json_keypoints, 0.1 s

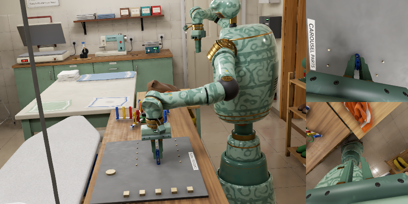R 299 -159 328, 0 0 -100, 0 -100 0, 21. L 180 702 47, -1 0 -100, 89 46 -1, 12. Base. Camera -371 1798 598, 44 -86 -27, -90 -44 -7
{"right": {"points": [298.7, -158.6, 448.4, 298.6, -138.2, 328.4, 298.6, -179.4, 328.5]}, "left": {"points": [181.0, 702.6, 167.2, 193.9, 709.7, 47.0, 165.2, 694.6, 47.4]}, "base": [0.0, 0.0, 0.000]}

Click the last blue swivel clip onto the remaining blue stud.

{"right": {"points": [298.9, -158.7, 448.4, 298.8, -138.3, 328.4, 298.7, -179.5, 328.4]}, "left": {"points": [181.1, 702.6, 168.3, 188.6, 706.8, 48.2, 170.7, 697.5, 48.5]}, "base": [0.0, -0.1, 0.000]}
